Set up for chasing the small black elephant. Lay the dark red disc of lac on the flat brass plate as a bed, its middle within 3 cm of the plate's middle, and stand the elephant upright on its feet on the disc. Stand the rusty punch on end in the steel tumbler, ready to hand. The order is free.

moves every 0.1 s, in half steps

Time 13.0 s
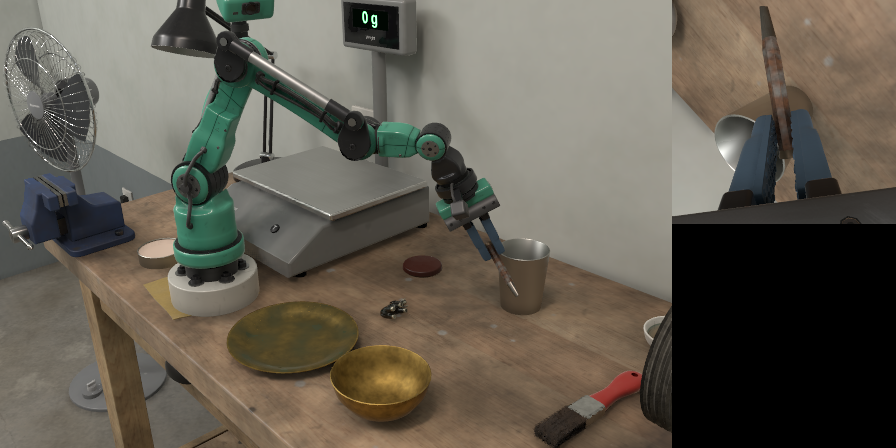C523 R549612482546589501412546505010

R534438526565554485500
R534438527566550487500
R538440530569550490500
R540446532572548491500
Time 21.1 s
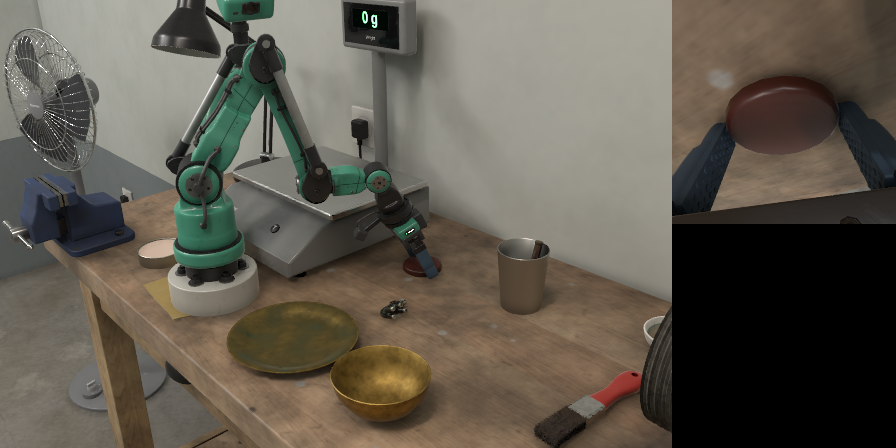C523 R529639526541591511474500597066

R486474486495490504500
R472466472490478508500
R451464451486464514500
R433466432483452517500
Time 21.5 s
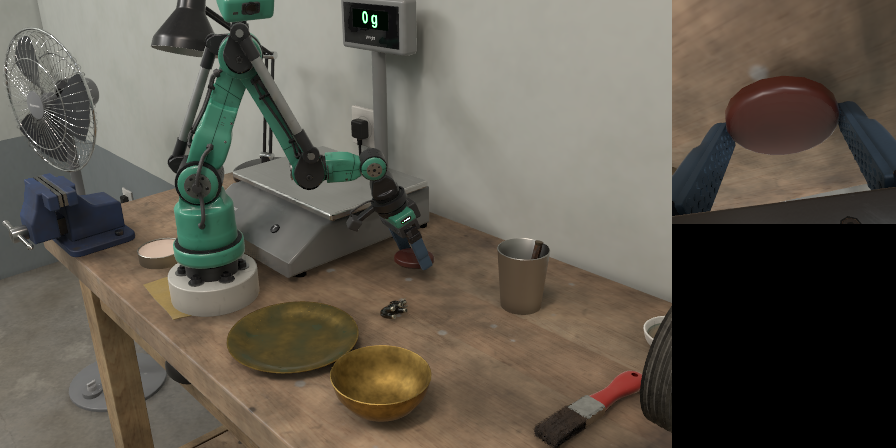C523 R523633521534593511460504592066

R418472416485444521500
R411478410489442521500
R407482405497442520500
R407488405506446515500
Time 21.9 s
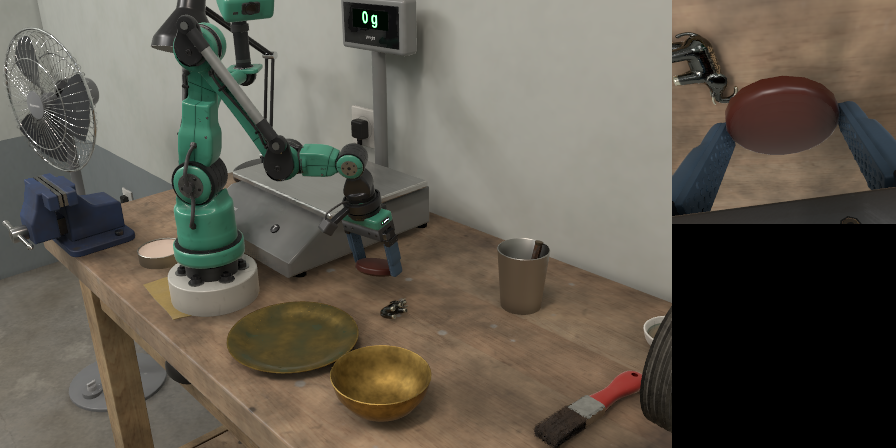C523 R506628503516598514427502569066

R408496407513450510500
R409504409518454502500
R414508411521460494500
R421512417523466487500
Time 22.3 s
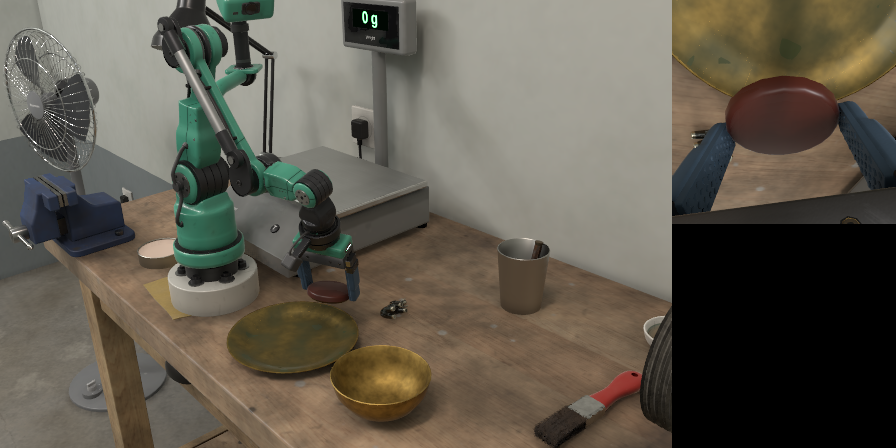C523 R487628484507595529409494541066

R438518434518472486500
R453524450514478486500
R474522472507486491500
R488518485
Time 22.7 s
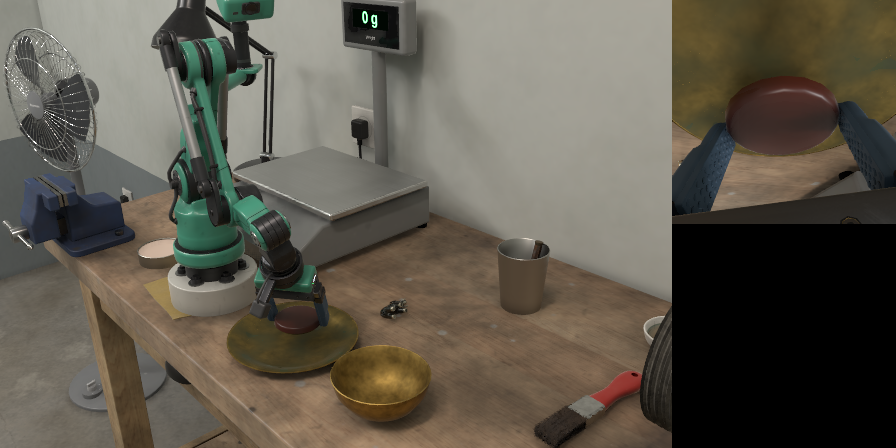C523 R477631474511591541403500526066

R496510495
R499504498500500500500
hold
hold
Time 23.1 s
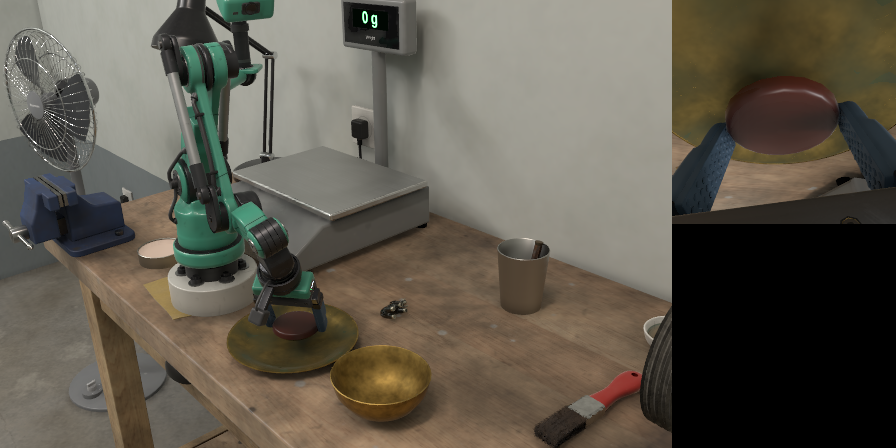C523 R477633474511591541403500525066

R500508500
R500514500
R500522500
R500526500
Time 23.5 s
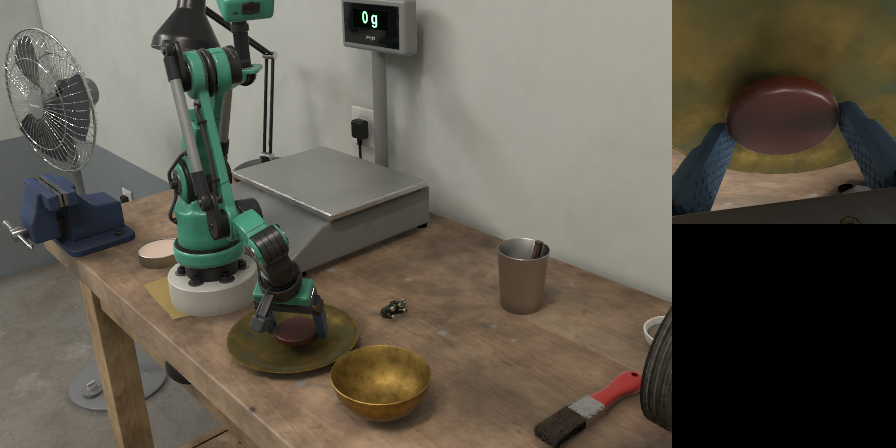C523 R477636474511591541403500525066

R500520500
R500512500500500500510
hold
hold
